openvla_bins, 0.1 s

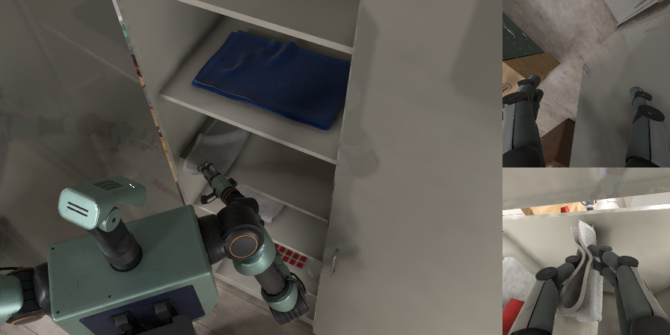R -156 11 1651, -57 -49 66, -19 -71 -68, 0, tips 0 -7 146, 12 9 148, -12 10 148. L -632 161 1262, 6 56 83, 96 -27 11, 126, tips 0 75 145, 12 -74 147, -12 -74 147. Camera 1691, -6 -56 -83

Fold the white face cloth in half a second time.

128 128 127 128 128 128 0 128 128 128 128 128 128 128 128 128 128 128 128 128 128 128 255 128 128 128 128 128 128 128 128 128
